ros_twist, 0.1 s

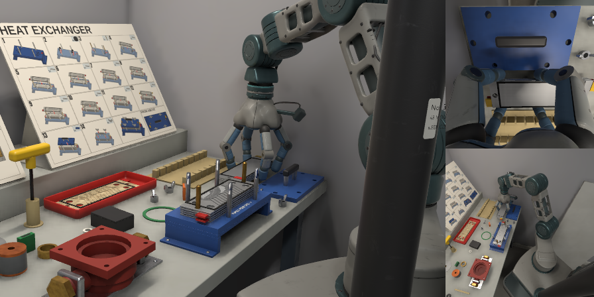R 598 -104 30, 0 0 -100, 20 98 0, 82, tips 0 -50 157, 50 0 158, 0 51 158, -51 0 157. Base. Camera -356 491 369, 85 -45 -26, -46 -89 5

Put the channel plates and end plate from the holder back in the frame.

twist: {linear: {x: 0.000, y: 0.000, z: 0.068}, angular: {x: 0.00, y: 0.00, z: 0.00}}
gripper: {position: 0.067}
thumb: {thumb_x: 0.000, thumb_y: 0.012, thumb_z: 0.000}
index: {index_x: -0.018, index_y: 0.000, index_z: -0.008}
middle: {middle_x: 0.000, middle_y: -0.019, middle_z: -0.008}
ring: {ring_x: 0.024, ring_y: 0.005, ring_z: -0.010}
cmd_vel: {linear: {x: 0.000, y: 0.000}, angular: {z: 0.00}}
